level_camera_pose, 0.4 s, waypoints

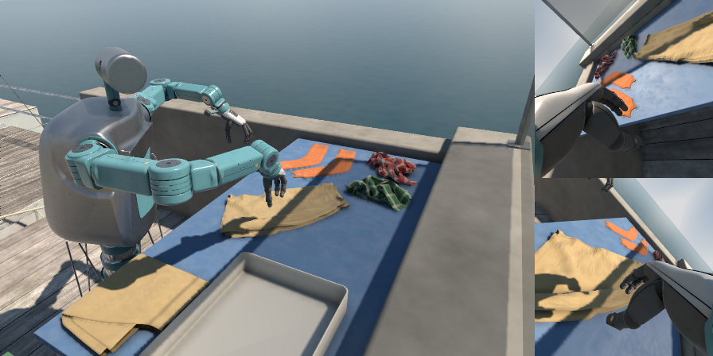R 6 615 1061, 0 100 0, 42 0 91, 54, tips 15 13 125, 21 81 125, 4 81 126. L -146 605 1550, 0 100 0, -100 0 10, 54, tips 15 -12 125, 21 -81 126, 4 -81 125. Base. Camera 752, -1 46 89, 100 3 0
R502654515500600500542500591054t500500500i500500500m500500500 L464651637500600500400500510054t500500500i500500500m500500500 B500500500

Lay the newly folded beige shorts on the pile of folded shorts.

R503656516500600500561500579054i500500501 L477654626500600500400500507054
